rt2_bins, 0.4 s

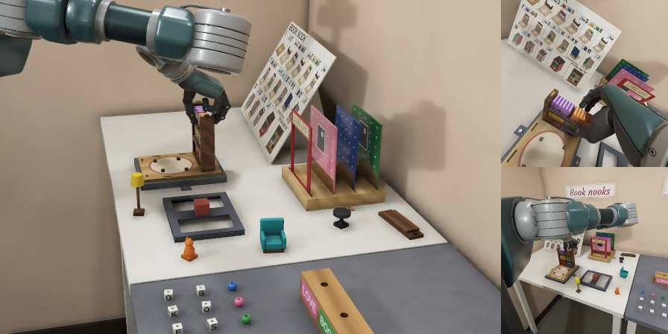R 481 -128 943, 11 17 -98, 91 -41 3, 33, tips 15 23 124, 24 71 125, 6 71 125, -10 42 60, -22 40 54. Base. Camera -440 -1279 1462, 62 67 -40, 74 -68 1

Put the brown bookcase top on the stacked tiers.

0 128 128 138 128 128 128 165 128 128 128 128 128 128 128 128 128 128 128 131 129 127 130 128 128 128
